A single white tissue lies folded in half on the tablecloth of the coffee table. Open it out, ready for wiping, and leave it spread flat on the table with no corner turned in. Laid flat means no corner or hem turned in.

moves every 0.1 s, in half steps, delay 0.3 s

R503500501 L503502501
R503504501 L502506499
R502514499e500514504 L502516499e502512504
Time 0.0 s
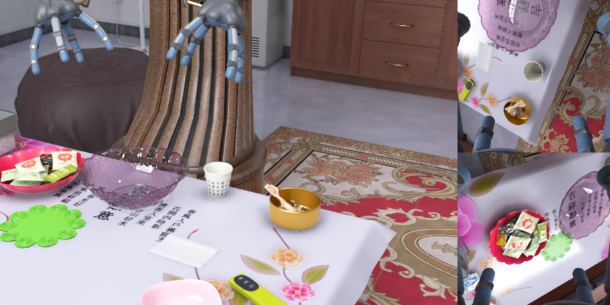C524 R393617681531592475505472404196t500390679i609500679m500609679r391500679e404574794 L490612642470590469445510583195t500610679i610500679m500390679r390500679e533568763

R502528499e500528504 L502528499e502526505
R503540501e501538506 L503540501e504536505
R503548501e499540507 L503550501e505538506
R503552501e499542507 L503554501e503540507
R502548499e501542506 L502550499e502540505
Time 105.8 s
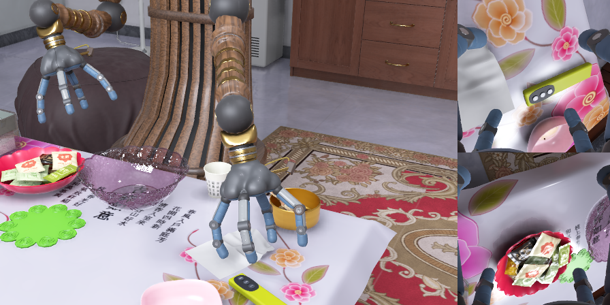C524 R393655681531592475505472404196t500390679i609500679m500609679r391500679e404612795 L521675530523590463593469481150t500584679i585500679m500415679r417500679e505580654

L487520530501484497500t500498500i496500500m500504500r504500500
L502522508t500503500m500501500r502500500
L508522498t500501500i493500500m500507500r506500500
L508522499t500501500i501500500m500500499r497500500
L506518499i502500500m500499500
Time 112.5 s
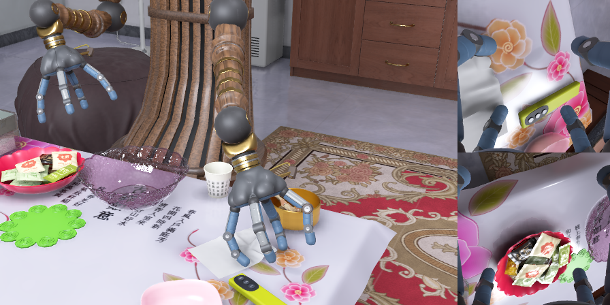C524 R393655681531591475505472404196t500390679i609500679m500609679r391500679e404612794 L530680531533583454591459493130t500575679i576501679m499426678r425500679e506584658

hold
Lm503477499
Li505498500
hold
Lm504477499
hold
L501520506i502499500m502489500r501500500
L500512504501500493500t500499500i500499500m502490500r501500500
L497502503503498488500i498499500m502496500
L496494502505498487500t500496500i495500500m502504500r505500500
L496488500503498488500t500496500i493500500m502506500r506500500
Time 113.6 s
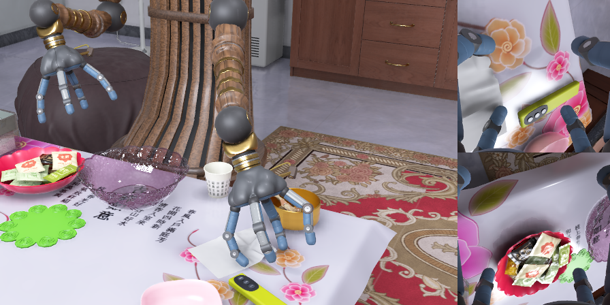C524 R393655681531592475505472404196t500390679i609500679m500609679r391500679e404612794 L529680531534582454591459492131t500575679i577500679m498425679r425500679e506584658

L492494497503498492500t500496500i493500500m501508500r506500500
L487504500503496497500t500496500i494500500m500507500r505500500
L484510499501496497500t500498500i498500500m500502500r502500500
L484514499500496500500t500495500i495500500m500505500r505500500
L493514499498498505500t500495500i495500500m500505500r505500500
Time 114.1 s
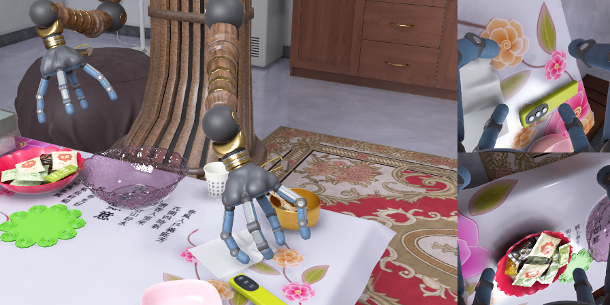C524 R393655681531592475505472404196t500390679i609500679m500609679r391500679e404612794 L527678532541581458587452493119t500570679i569500679m500431679r432500679e504582656

L504514498495502509500t500495500r504500500
L509518500492502512500i497500500m500503500r504500500
L508518499492502512500t500495499i493500499m500507499r507500499
L506518499497502508500t500499500i499500500m501500500r499500500
L504518498t500503500i504500500m501495500r495500500
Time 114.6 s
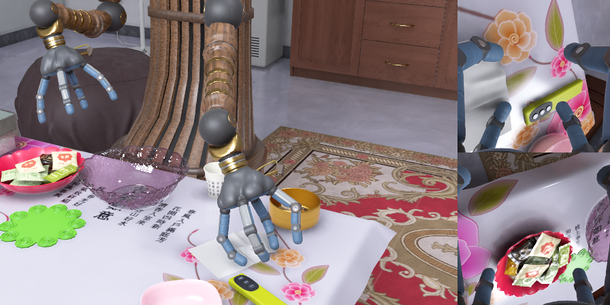C524 R393655681531592475505472404196t500390679i609500679m500609679r391500679e404612794 L526681532537581456590456495107t500564679i564500679m500437679r437500679e504583657

L505514496t500505500i509500501m501490501r493500500
L506514495t500502500i507499501m501491501r498500500
L506512495500502500500t500505500i514499501m501485501r494500500
L506512495t500502500i512499501m501487501r498500500
L506512495t500507500i518500501m501480501r493500500
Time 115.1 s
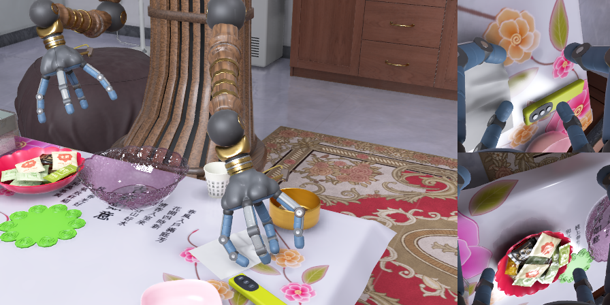C524 R393655681531591475505472404196t500390679i609500679m500609679r391500679e404612794 L526682531534582455591460495106t500565679i561500678m500440678r435500679e505583657

L507512497499502498500t500507500i520500501m501478501r493500500
Li520499501m501478501
L503518501i518499500m501480500
Li516498500m502482500
Lm502483500
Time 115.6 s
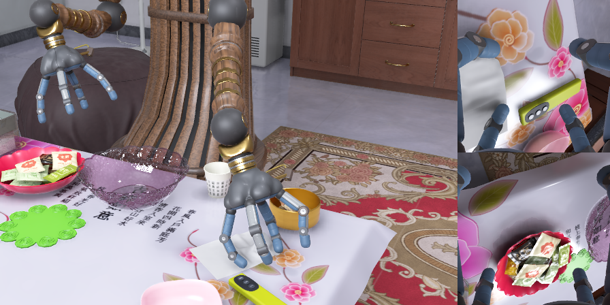C524 R393655681531591475505472404196t500390679i609500679m500609679r391500679e404612794 L528680530533582454591460493126t500574679i573501678m499428678r427500679e506582656

Li514497500m503484500
Li513497500
Li513496500m503485500
Li512496500
Lm504486500
hold
Li512495500
Li511495500
hold
Lm504487500
Li510494501m505487500
hold
Lm505488500
hold
Li509494500
hold
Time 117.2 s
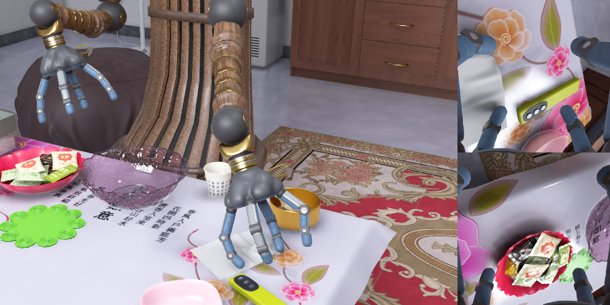C524 R393655681531591475505472404196t500390679i609500679m500609679r391500679e404612794 L527680529533583454591460493131t500575679i576501679m499424679r426500679e506582655

Lm506489500
Li508493499
Lm506490500
hold
hold
Li507493500m506491500
Lm507491500
Li506493500
Li506492500
Lm507492500
Li505492500
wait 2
Li504492501m508493500
hold
Li504491501
Li504491500
Li503491500m508494500
Lm509494500
hold
L502522505i503491500
L504514505m509495500
L503500503499502498500i502491500
L504480505e478536543
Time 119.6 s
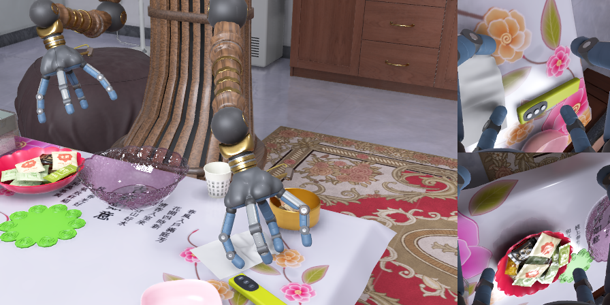C524 R393655681531591475505472404196t500390679i609500679m500609679r391500679e404612794 L527680530533583454591460493131t500575679i576500679m499424679r426500679e506582656

L508462507i502496500m504497500
L518454520i499506500m495503500
L528458531i498508500m493505500
L531464534i497508500m494505500
L530468532m497503500
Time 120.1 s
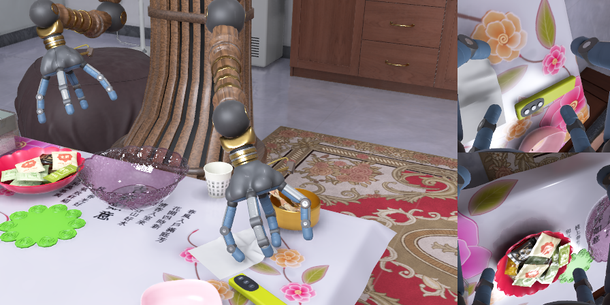C524 R393655681531592475505472404196t500390679i609500679m500609679r391500679e404612794 L529673531533582454591460493135t500575679i578491679m508420679r426500679e504589664

L518484520
L507498506
hold
hold
L498476492
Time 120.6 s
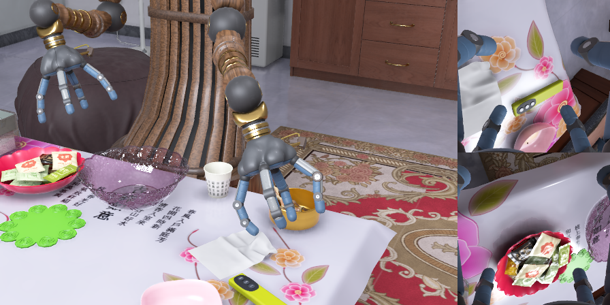C524 R393655681531592475505472404196t500390679i609500679m500609679r391500679e404612794 L535665539533582453591459493130t500575679i575500679m500425679r426500679e505595673

L493448485
L488428479
L488422479
L491428480
L493448484
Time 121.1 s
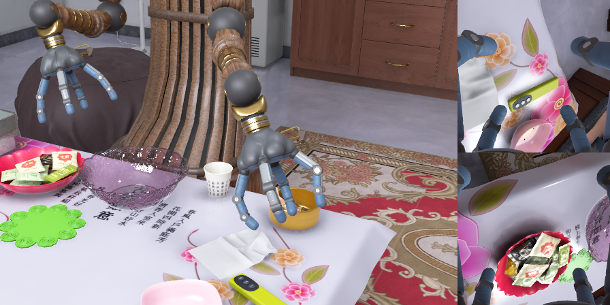C524 R393655681531592475505472404196t500390679i609500679m500609679r391500679e404612794 L534657537533582453591459493130t500575679i575500679m500425679r426500679e505594672

L498474490
hold
hold
hold
L500506509502500505500
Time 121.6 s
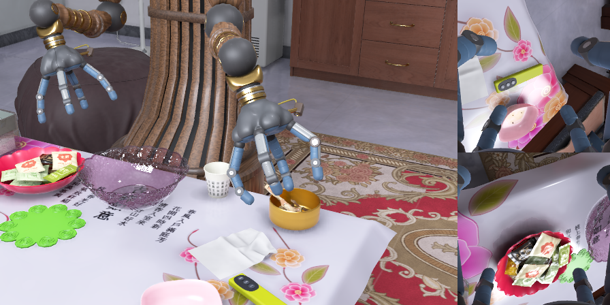C524 R393655681531592475505472404196t500390679i609500679m500609679r391500679e404612794 L531642533533582454591459493130t500575679i575500679m500425679r426500679e504592668

L496510520508500512500
L494514531515502519500
L493516538520502524500
L492516541522502525500
L492518541523502527500
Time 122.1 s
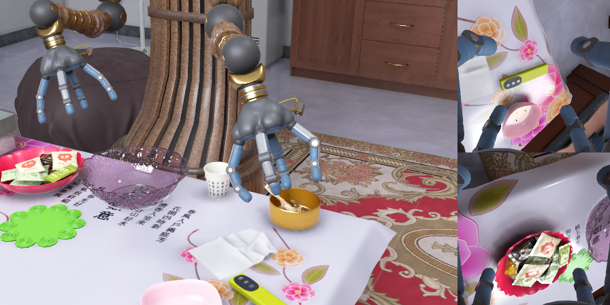C524 R393655681531592475505472404196t500390679i609500679m500609679r391500679e404612794 L530644537526587458594467490130t500575679i575500679m500425679r426500679e504592668

L492518541521502528500
L492518541521504528500
L490518542523504527500
L492518541522502525500e496492491
L495514533518502520500
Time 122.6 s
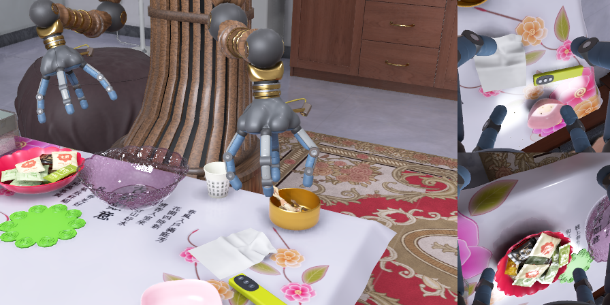C524 R393655681531592475505472404196t500390679i609500679m500609679r391500679e404612794 L526648549503597476598493484130t500575679i575500679m500425679r426500679e507591666

L495510522512502517500
L499508512
L502504504503500503500
hold
hold
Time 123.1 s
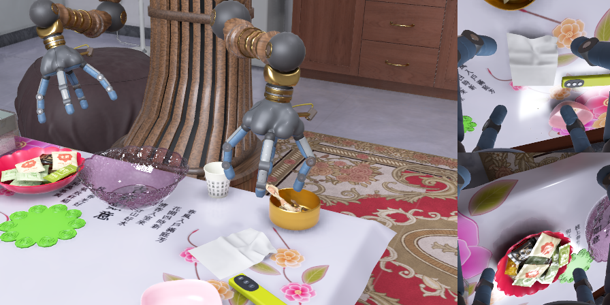C524 R393655681531592475505472404196t500390679i609500679m500609679r391500679e404612794 L524651557486598489598512483130t500575679i575500679m500425679r426500679e508589664

L493530494496502506500t500498500i498500500m500502500r502500500
L486554489492504512500t500496500i495500500m500505500r505500500
L483564488491504513500t500498500i498500500m500502500r502500500
L483562486489504514500t500498500i498500500m500502500r503500500
L483562488489504514500t500495500i494500500m500507500r507500500
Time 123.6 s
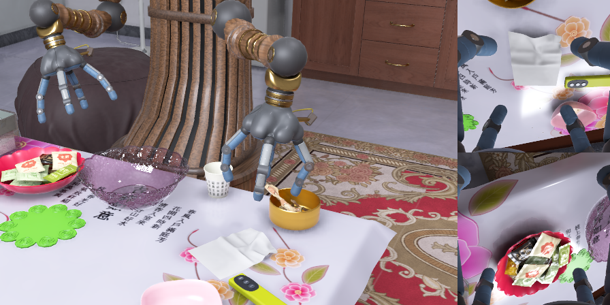C524 R393655681531592475505472404196t500390679i609500679m500609679r391500679e404612794 L522657557481598488597516481126t500573679i573500679m500427679r428500679e509589664

L485562487490504516500i495500500m500505500r505500500
L484564485490504516500t500498500i497500500m500502500r502500500
L485562487489502514500t500496499i494500499m500506499r506500499
L491548491493502508500t500499500i500500499m499500500r499500500
L499536494t500501500i502500500m500498500
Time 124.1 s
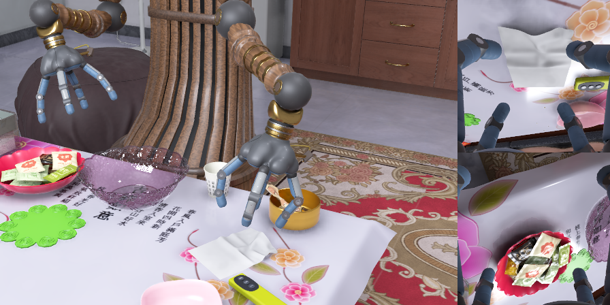C524 R393655681531592475505472404196t500390679i609500679m500609679r391500679e404612794 L516673553468593481593527475115t500568679i567500679m500433679r433500679e512588662

L500528496t500502501
L502528499
L503524497
L503520497t500503500i503500500m500497500r497500500
L498518496498500501500t500507500i505501500m500496500r495500500
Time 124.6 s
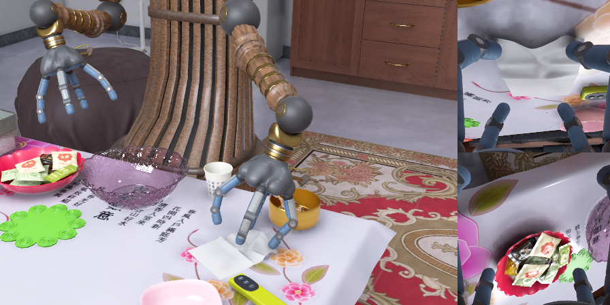C524 R393655681531592475505472404196t500390679i609500679m500609679r391500679e404612794 L514682552464591479592530473116t500568679i568500679m500432679r433500679e515586660

L496518495t500506500i503502500m500499500r498500500
L496516495t500512500i509502501m500495500r494500500
L496516495t500509501i506502502m500499500r499500500
L496514495t500515500i511502501m500494500r494500500
L496516495t500517500i515501501m500492500r493500500
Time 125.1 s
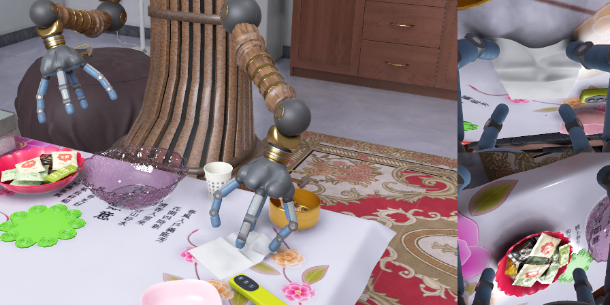C524 R393655681531591475505472404196t500390679i609500679m500609679r391500679e404612794 L514683551466591478592528473120t500569678i570499678m500429679r429500679e515585659

Lt500516500i515501501m500493500
Lt500513500i515500501
Lt500509500i514500500
L500522504i514500500
Lt500505500i514500500
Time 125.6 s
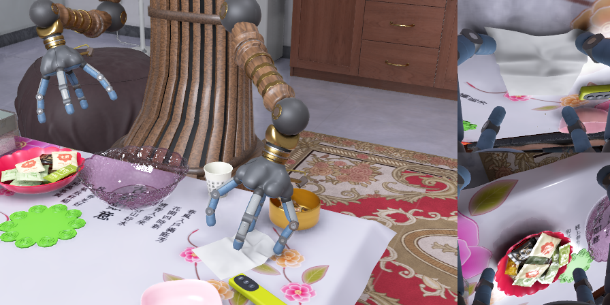C524 R393655681531591475504472404196t500390679i609500679m500609679r391500679e404612794 L513682549466592478592528473143t500583679i577501679m500421679r421500679e515584658

Lt500504500i515500500
Lt500503500
L500522504498498505500t500502500i515500499
Lt500501500
Li515501499
Lt500497500i507501500m500501500
L502514504499498507500t500495500i497501500m500505500r505500500
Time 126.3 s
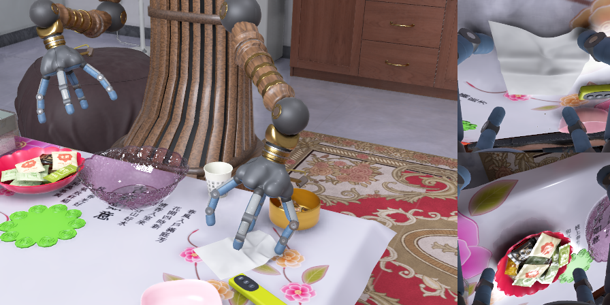C524 R393655681531592475505472404196t500390679i609500679m500609679r391500679e404612794 L513681549466592478592528473144t500584679i580499679m500420679r421500679e515584658

L507506501t500493500i493501500m500507500r508500500
L510498498499498507500t500494500i492501500m500507500
L511490495501498508500t500495500i493501500m500505500r506500500
L515494493t500496500i494501500m500505500r505500500
L519504494501502502500t500495500i494500500m500505500r505500500
L522512495500504500500t500496500i496500500r504500500
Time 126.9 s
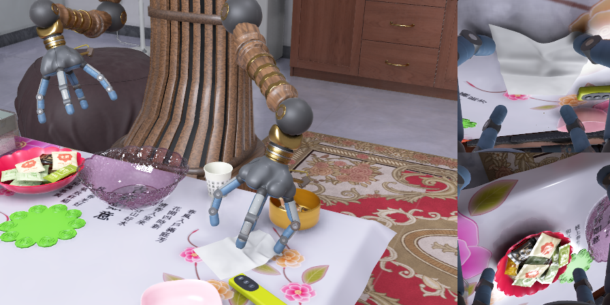C524 R393655681531592475505472404196t500390679i609500679m500609679r391500679e404612794 L515681550463590478592531474130t500577679i574499679m500427679r428500679e516584657

L523512492500504500500t500492500i492500500m500508500r507500500
L523512492501504502500t500488500i488500500m500512500r511500500
L521512493t500488500i488500500m500512500r512500500
L513518494499502498500t500488500i488500500m500512500r512500500
L505522498496502495500t500490500i495500500m500505500r505500500
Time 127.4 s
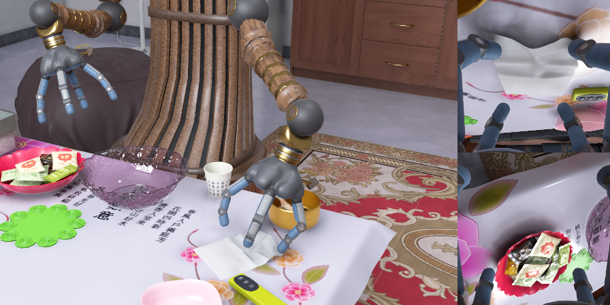C524 R393655681531592475505472404196t500390679i609500679m500609679r391500679e404612794 L519681548462590480590532472112t500568679i564500679m500436679r436500679e522578652

L502524499495500494500t500495500i496500500m500504500r504500500
L498524501495500494500m500502500
L495522504t500498500i494501499m500507499r506500499
L494520505t500499500i497501500m500505499
L491518504t500501500i500501500m500501499r501500499
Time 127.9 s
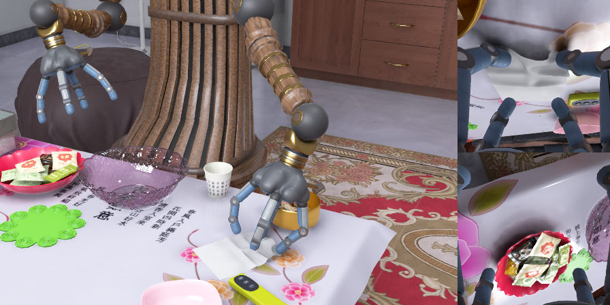C524 R393655681531591475505472404196t500390679i609500679m500609679r391500679e404612794 L522684548465591477591528470084t500551678i551499678m500448679r448500679e521580654

L489514505t500503501i505501501m500496500r497500500
L488514508t500509501i512500502m500489501r489500501
L488512508t500504501i509500502m500495501r494500501
L491514509t500510502i515500502m500492501r492500501
L493514508t500510501i517500501m500494500r494500500
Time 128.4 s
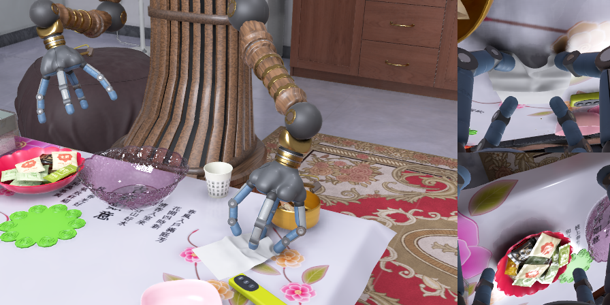C524 R393655681531592475505472404196t500390679i609500679m500609679r391500679e404612794 L520684549466591476592526470081t500551678i547500677m500450678r450500678e519583657

Lt500511501i518500502
L497516503t500510501i517500502m500497500
L499518503499500503500t500509501i517500502
Li517501502
L500518504t500507501i517501502
